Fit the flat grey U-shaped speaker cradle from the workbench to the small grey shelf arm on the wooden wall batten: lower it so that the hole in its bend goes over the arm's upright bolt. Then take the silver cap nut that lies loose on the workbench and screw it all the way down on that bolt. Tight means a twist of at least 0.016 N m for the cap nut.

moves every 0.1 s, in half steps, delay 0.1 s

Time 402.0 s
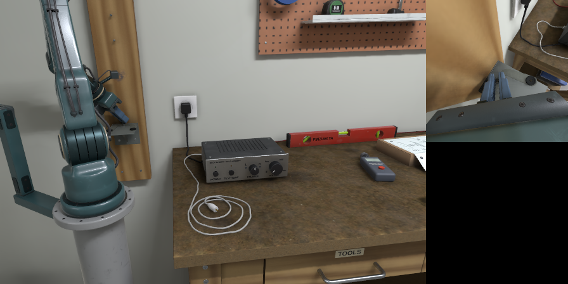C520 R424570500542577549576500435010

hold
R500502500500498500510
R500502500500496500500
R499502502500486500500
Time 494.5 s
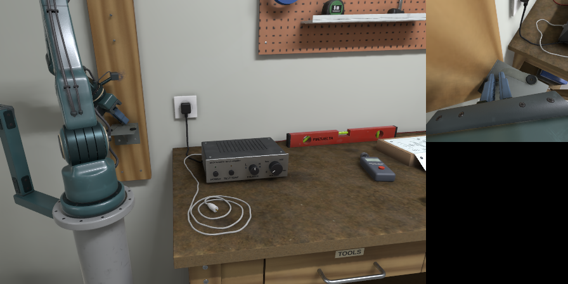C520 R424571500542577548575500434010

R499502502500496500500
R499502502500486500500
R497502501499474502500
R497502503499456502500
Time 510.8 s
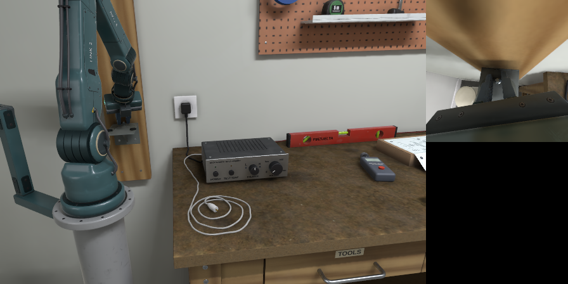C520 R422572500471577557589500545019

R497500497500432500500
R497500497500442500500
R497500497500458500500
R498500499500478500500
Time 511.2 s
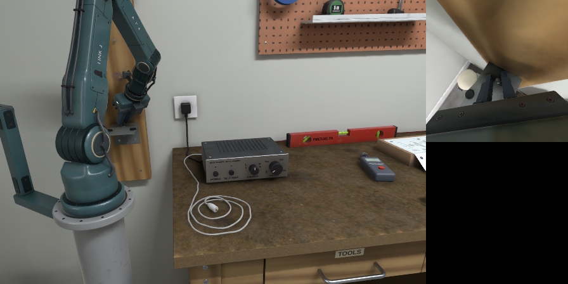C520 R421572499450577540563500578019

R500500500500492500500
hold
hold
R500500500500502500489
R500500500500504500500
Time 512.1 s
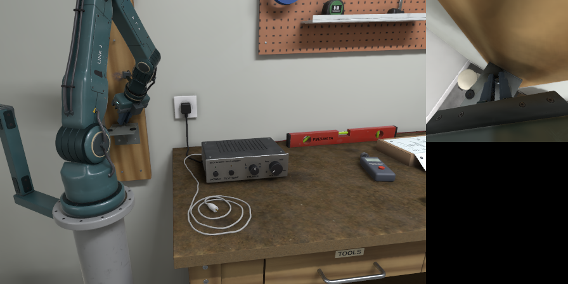C520 R421572500453577544568500573010

R503500503500566500500
R504500501499564502497
R504500501499558502500
R504502501499552502500
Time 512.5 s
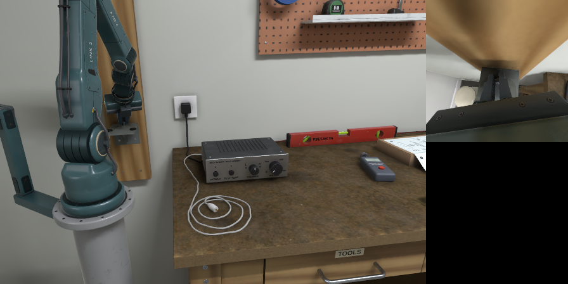C520 R422572500477577560593500536010

R504502501497550501500
R502502501497548501500
R503502499500548500500
R503502499500550500500
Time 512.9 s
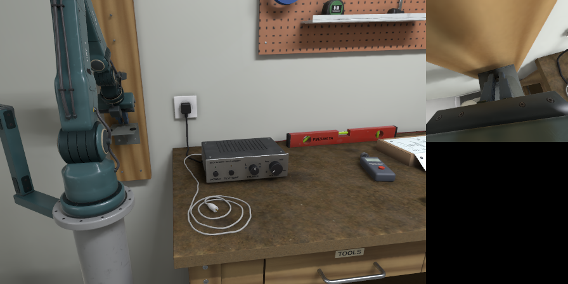C520 R423572500499577564600500502010

R503502499499552502500
R503502499499556502500
R503502499499562502500
R503502499499564502500
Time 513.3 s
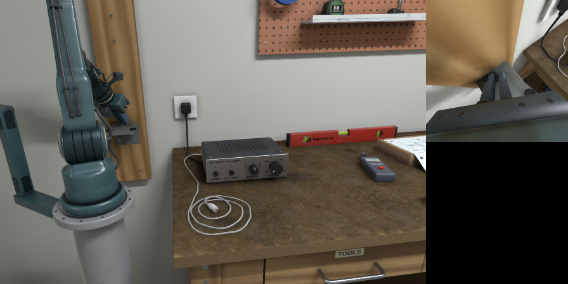C520 R423572500523576560594499465010

R503502499499554502500
R501502498499540502500
R500502500499522502500
hold
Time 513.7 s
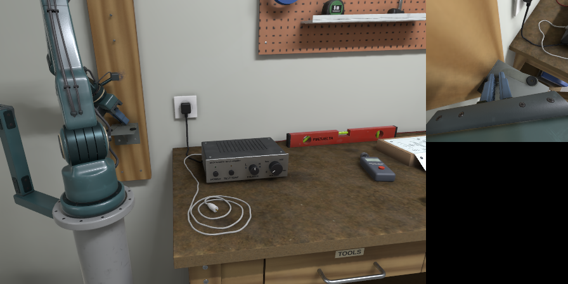C520 R424572500542576549576500435010

hold
R500502500499498502509
R500502500499496502500
R497502501500486500500
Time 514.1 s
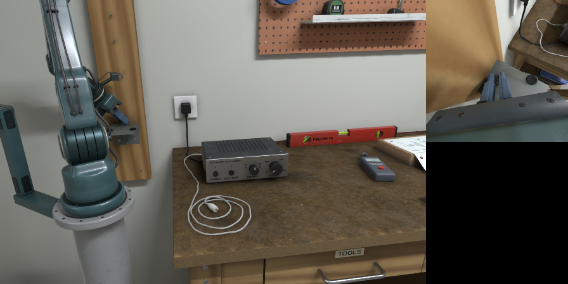C520 R424572500542577548575500434010

R497502501500474500500
R497500501500456500500
R497500501500442500500
R497500501500436500500
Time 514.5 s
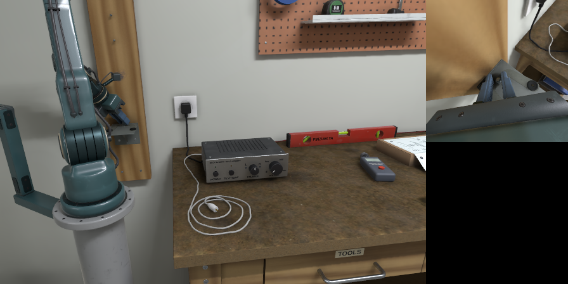C520 R423572500530577557588500453019

R497500501500440500500
R497498501499444502500
R496500501500448500500
R496500499500450500500
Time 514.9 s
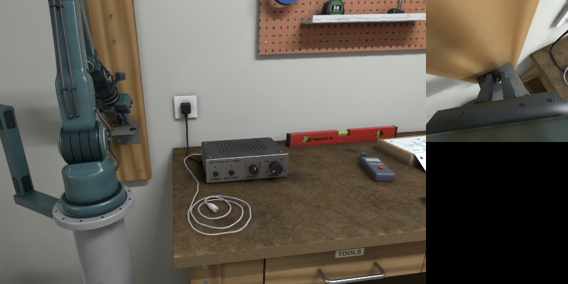C520 R423572500505577564600500492019

R496500499500452500500
R496500499500452500500
R496500501500448500500
R496498499500444500500
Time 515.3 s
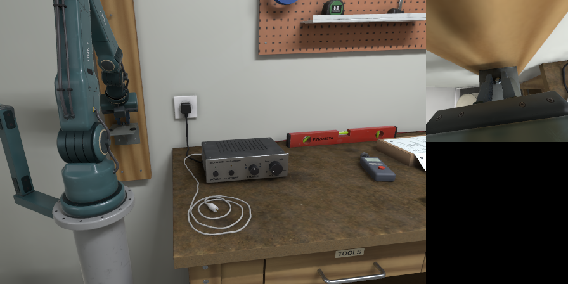C520 R422572500483577562596500526019

R496498499500440500500
R497500497500434500500
R497502497502432501500
R497500497502442501500
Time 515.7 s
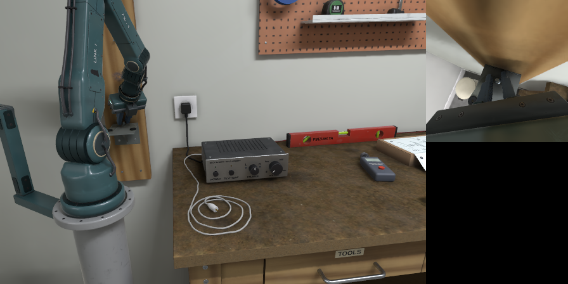C520 R422572500459577549577500564019

R497500497500458500500
R498500499500478500500
R500502500500492500500
hold
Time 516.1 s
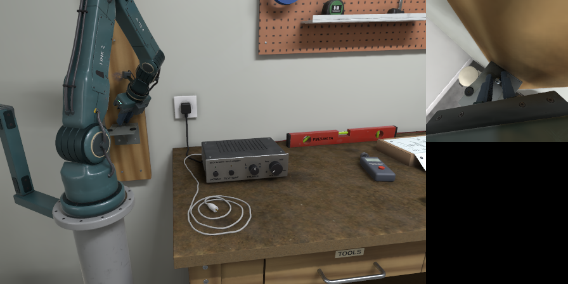C520 R421572499447576537558500582019

R500500500
hold
R500500500500500500489
R500500500
R500500500500508500500
R502498501500520500500
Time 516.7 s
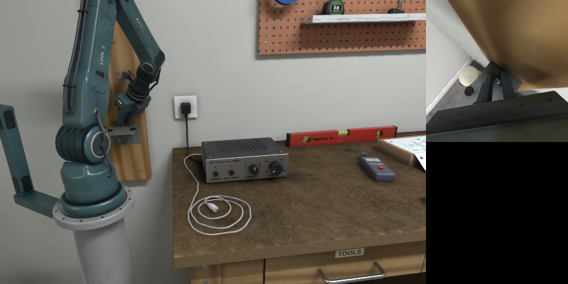C520 R421572499447577537558500582012

R501500503500538500500
R503500503500556500500
R503500503500566500500
R503500503500564500500
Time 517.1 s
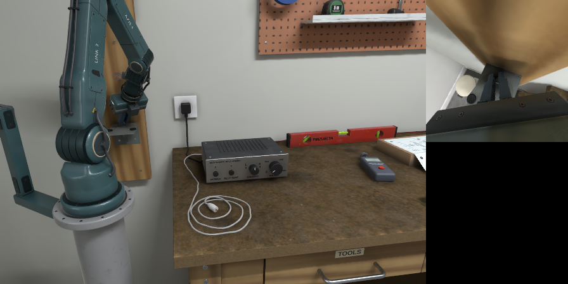C520 R422572500461576552580500560010

R504500501499560502500
R504500501497554501500
R504500501497552501500
R504500501497550501500
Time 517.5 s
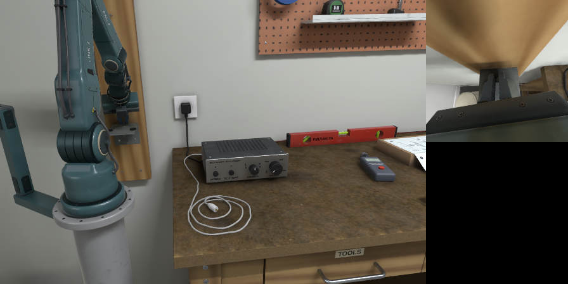C520 R422572500485577562597500523009

R504500501499548502500
R502500501500548500500
R502502501500550500500
R504500499499554502500
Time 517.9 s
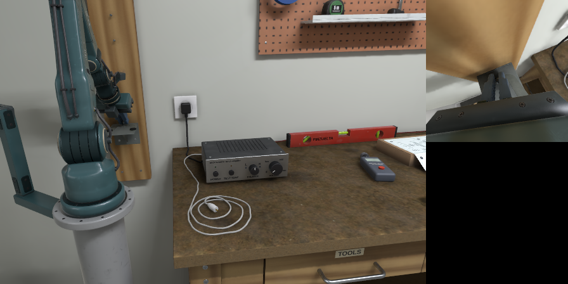C520 R423572500508577564599499489009

R504500499501558503500
R504500499502564501500
R503500499500560500500
R503500499499548502500
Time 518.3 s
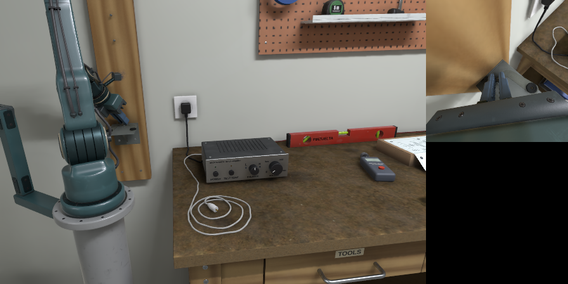C520 R424572500533576555586499449009

R501500498501530503500
R500500500
R500500500500502500500
hold
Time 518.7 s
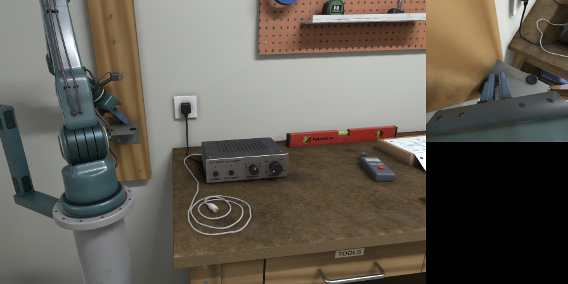C520 R424572500542577548575500434009

hold
R500500500500500500510
R499500502500498500500
R499500502500488500500
R497500501500474500500
R497502501500454500500
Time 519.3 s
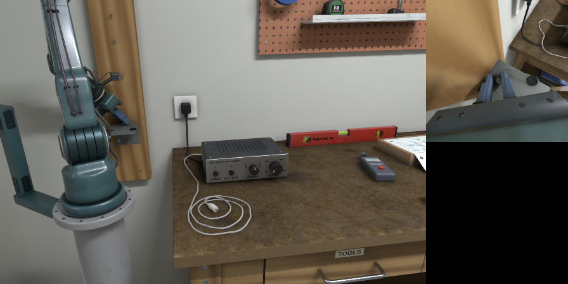C520 R424572500540577550579500438019

R497500501500440500500
R497500501500436500500
R497500501499440502500
R497500501499444502500
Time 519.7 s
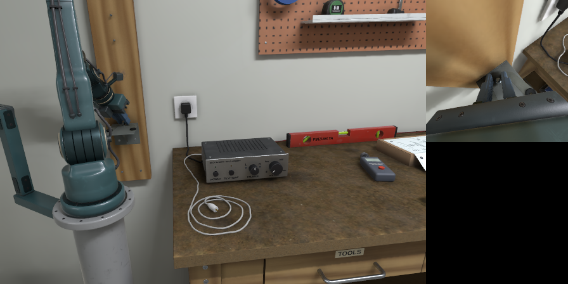C520 R423572500517577562596499474019

R496498499502448501500
R496500499500452500500
R496500501500452500500
R496500501500450500500
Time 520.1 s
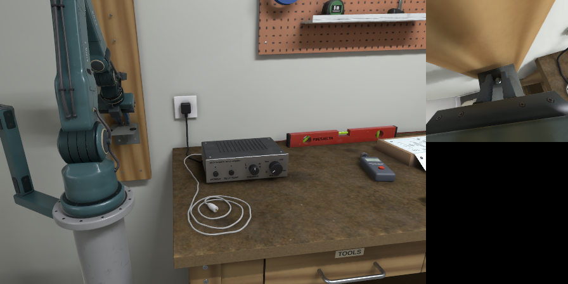C520 R423572500494577564600500509019

R496500499500448500500
R496498499500446500500
R496500499500440500500
R497500497502434501500
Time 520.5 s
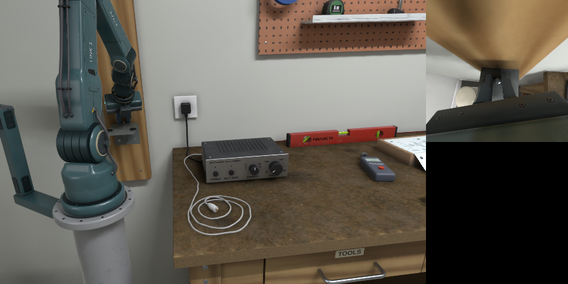C520 R422572500471577557589500545019

R497500497502432501500
R497500497500442500500
R497500497500458500500
R498500499500478500500
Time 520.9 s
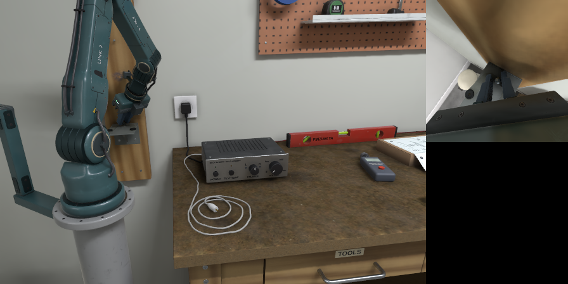C520 R421572500450577540563500578019

R500500500
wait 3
R500500500500500500481
hold
hold
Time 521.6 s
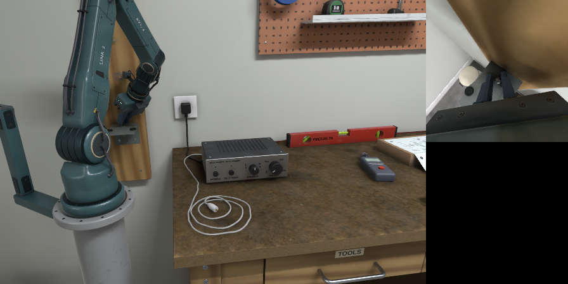C520 R421572499447577537558500582019

hold
hold
hold
R500502500500504500500
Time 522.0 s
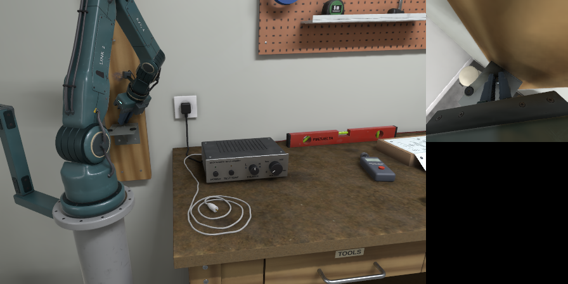C520 R421572499447577537558500582009

R500502500500510500500
R499502502500520500500
R499502502500528500500
R501502503500538500500
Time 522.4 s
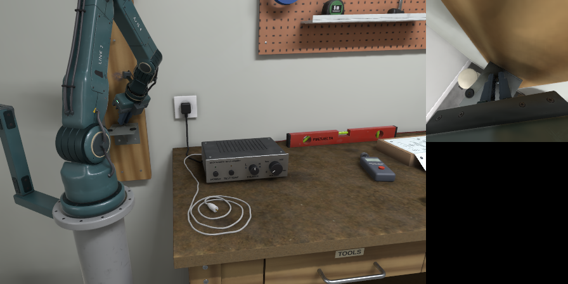C520 R421572499451577542565500576010

R501502503500544500500
R501502503500548500500
R501502503500544500500
R501502503497540501500
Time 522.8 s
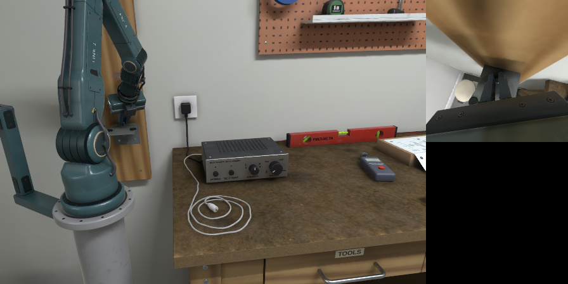C520 R422572500467576555585499552009

R501502503497540501500
R501502503500540500500
R501502503500540500500
R502502501499538502500
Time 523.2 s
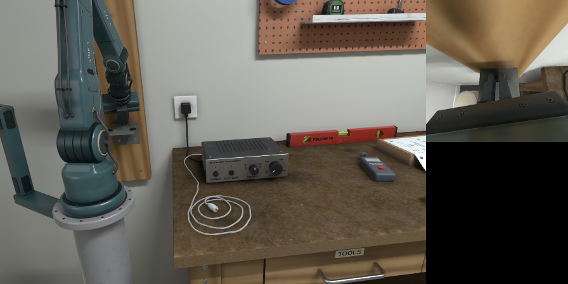C520 R422572500483577562596499526009

R502502501499538502500
R502502501500538500500
R502502501500540500500
R502502501499538502500
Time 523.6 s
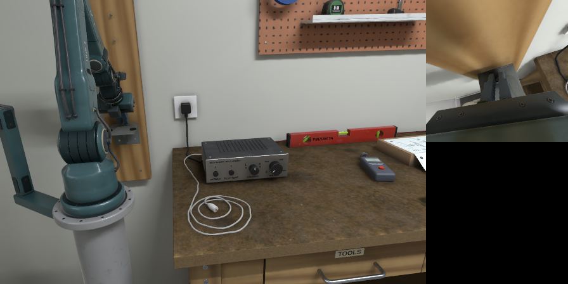C520 R423572500501577564600500499010

R502502501499538502500
R502502501500538500500
R502502501500540500500
R502502501500540500500
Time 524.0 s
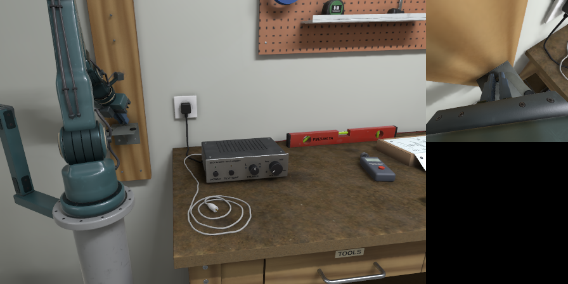C520 R423572500518576562596500472010

R502502501499540502500
R503502499499538502500
R503502499500534500500
R502502501500528500500
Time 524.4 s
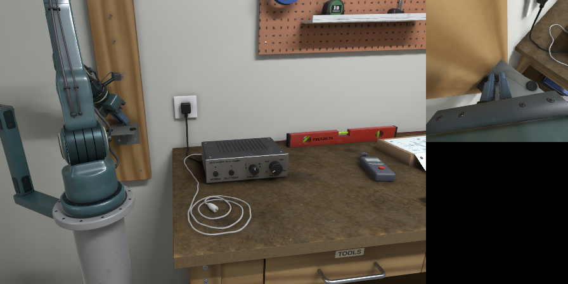C520 R424572500534576555585500447010

R500502500500520500500
R500502500499514502500
R500502500499510502500
hold
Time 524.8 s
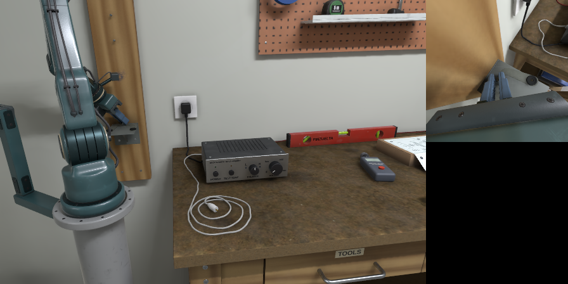C520 R424572500541576549577500436010

R500502500500502500500
hold
hold
R500502500498500499510
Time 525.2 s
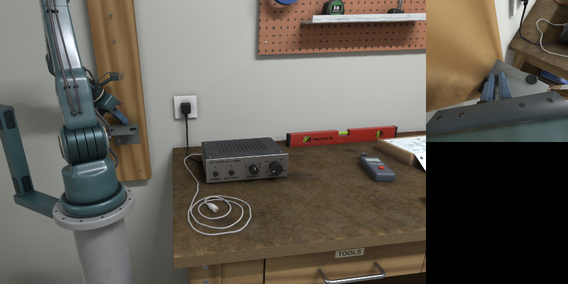C520 R424572500542576549575500434010

R500502500498496499500
R500502500500486500500
R499502502499474502500
R497502501499456502500
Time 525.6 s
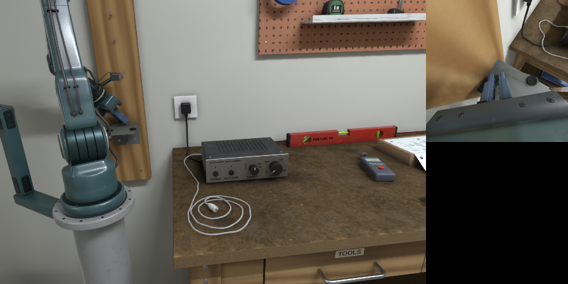C520 R424572500539576551579500439019

R497500501500442500500
R497500501500436500500
R496500501500440500500
R496498501500446500500
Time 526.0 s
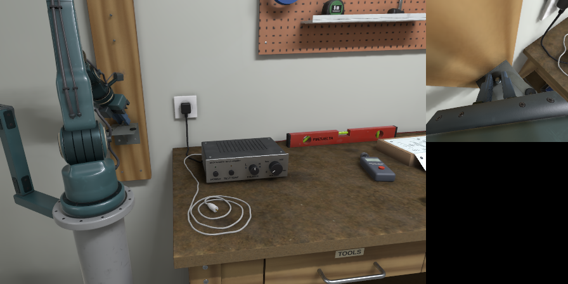C520 R423572500516577562597500474020

R496498501500448500500
R497500501500450500500
R498500499500450500500
R496500499500450500500
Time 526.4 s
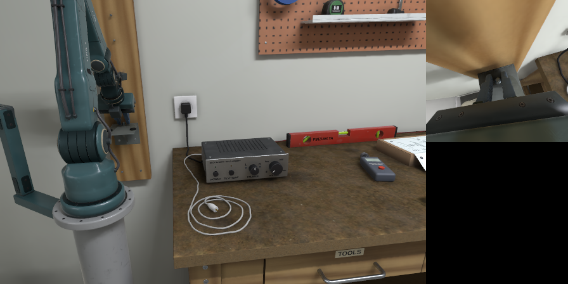C520 R423572500494577564600500510020

R496500499500450500500
R496500501500446500500
R496500499500440500500
R496500499500432500500
